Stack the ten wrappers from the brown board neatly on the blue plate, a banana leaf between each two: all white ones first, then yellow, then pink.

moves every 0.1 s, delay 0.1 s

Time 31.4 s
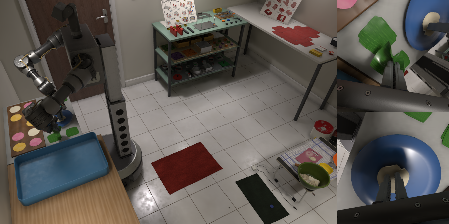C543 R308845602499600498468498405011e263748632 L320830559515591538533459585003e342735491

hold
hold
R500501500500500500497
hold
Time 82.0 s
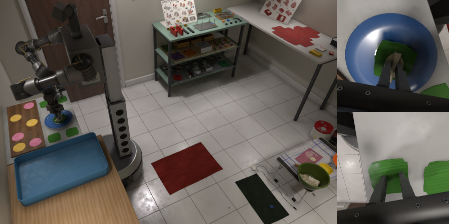C543 R289847659500600500424500435028e241751690 L305844601500600500596500472012e294740551

R499502501500500500490
R500502501500500500491
R499502500500500500492
R500502500501500500495
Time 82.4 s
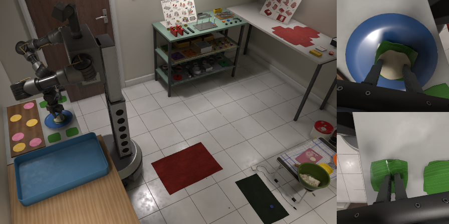C543 R289847660500600499424500435008e241751690 L304844601500600500596500472047e294740551

hold
hold
hold
R501494500 L498492496
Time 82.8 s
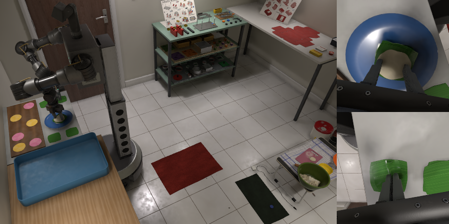C543 R288847659500600500424500435003e241751689 L304844602500600500596500472047e294740551

R501486499499500500500 L494483490e499482492
R502477493498497502500 L486479479500498500500e501474481
R504472487496493504500 L481480469500497500500
R507472479495491505500 L476484461500496500500
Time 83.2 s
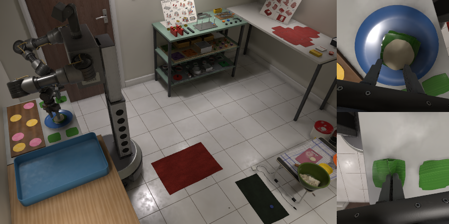C543 R289840658498600498426497433003e239748686 L300837596500600500596500473048e294734547

R510475473495491505500 L473488456500496500500
R512481469495492505500 L471492455500496500500
R513486467495492505500e518481434 L471495455500497500500
R514491465495491505500e523479434 L471498456500497500500
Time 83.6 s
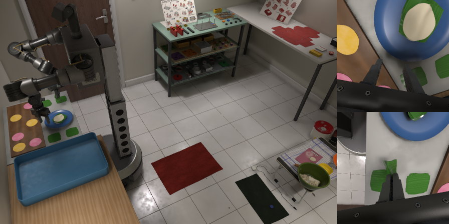C543 R293830646492599489436487425003e241741666 L289833577500600500598500479048e299726532

R515493465495491505500e525486443 L471499456500496501500
R515496464494491504500e524494457 L471500455500496501500e516504479
R515498464493492504500e523500464 L471501455499496500500
R514500464493492504500e520502470 L472502456500496500500
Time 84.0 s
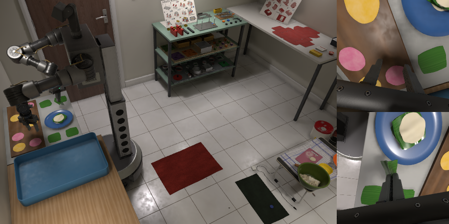C543 R299828631487597480447476418003e251735642 L276832558500600500599500484048e305724522

R515501465494491503500 L471502456500496500500
R514502466494491503500 L472503458500496501500
R513503469493492503500 L476503463499496501500
R510502475493491503500 L481503470499496500500
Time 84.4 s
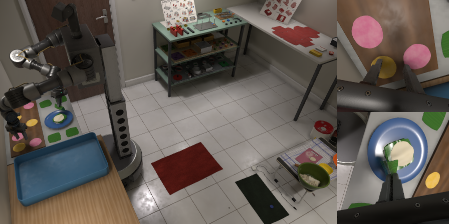C543 R306829614485594468461465415003e261737630 L263833538500600500600500491048e308726518

R507501483493492503500 L487502480500497500500
R504500492495495502500 L493501490
R502500498
hold
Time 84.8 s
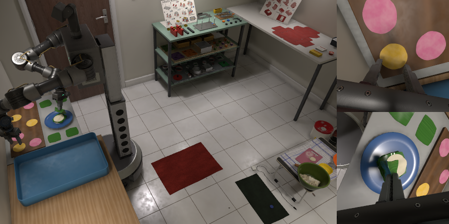C543 R308829610485591461468458415003e262740629 L259834533500600501600500493048e307728519

hold
hold
R496510490 L500505501
R492520480 L501510501
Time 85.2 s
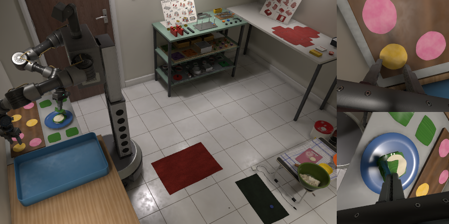C543 R308829609485591461469458415003e262740629 L259834533500600500600500493048e307728519

R490521477 L501513501
R491517479501500499500 L500513501
R495514487507500497500 L501513500500499500500
R499513495514500495500 L501512500
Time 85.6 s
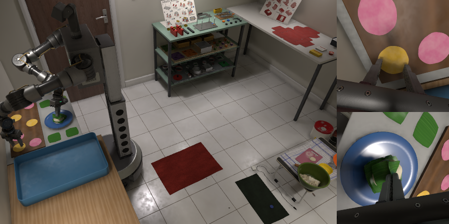C543 R304838600486592463468461414003e258747638 L260840533500600500600500493048e307732520

R501511499517500494500 L500509500
R501509501518500493500 L500507500
R501508502518500493500e507493488 L499505500
R500507501517500493500e509495487 L500505500
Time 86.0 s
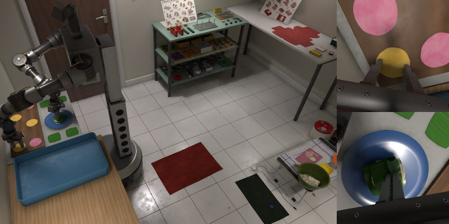C543 R304842600495599487465486407003e259746636 L260843533500600500600500494048e307735522

R500504500511500496500e506498492
hold
R500501501
hold
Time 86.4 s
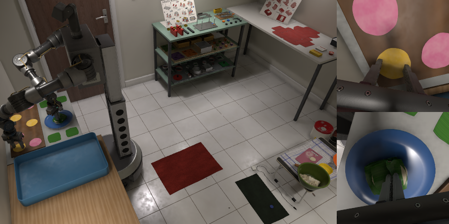C543 R304843600500600500465500406003e262745632 L260844533500600500600500494048e307736522

R500501500500500500525 L500501500500500500490
R500502500 L500502500500500500490
L500502499500500500490
L501502499500500500490
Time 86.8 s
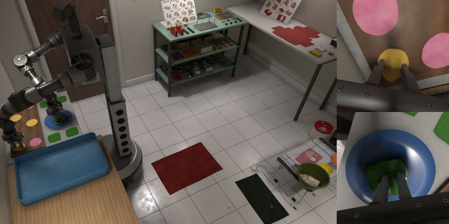C543 R304843600500600500465501406026e262745632 L259844533500600500600500494038e307736522

R499503501 L500502499500500500490
L500502499500500500490
hold
L500502500500500500490
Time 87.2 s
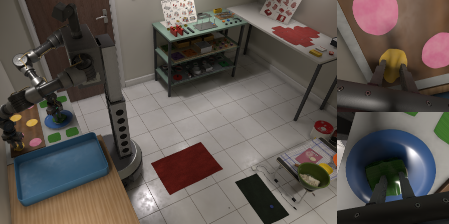C543 R304844600500600500465500406027e262745632 L260844533500600500600500494028e307736522

L500502500500500500490
L500502500500501500490
L500502500500501500491
L500502500500500500494
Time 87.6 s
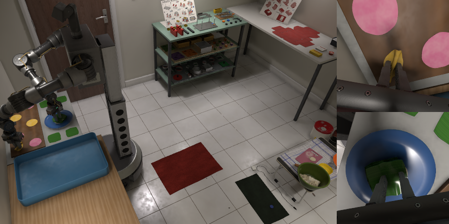C543 R304844600500600500465500406027e262745632 L260844533500600500600500494009e307736522

hold
hold
R497494502 L502491503
R494486505 L505480507
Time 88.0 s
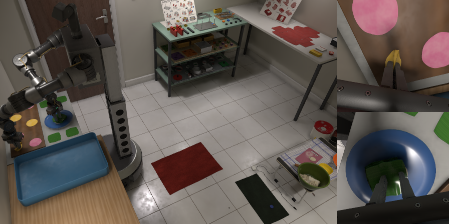C543 R304843600501600500465501406028e262745632 L260844533500600500600500494004e307736522

R488482512499503501500 L510471516500502500500
R483482520499507500500 L518470527500503500500
R477485526500508500500 L523474537500504500500
R474490529500508500500 L526482542500504499500
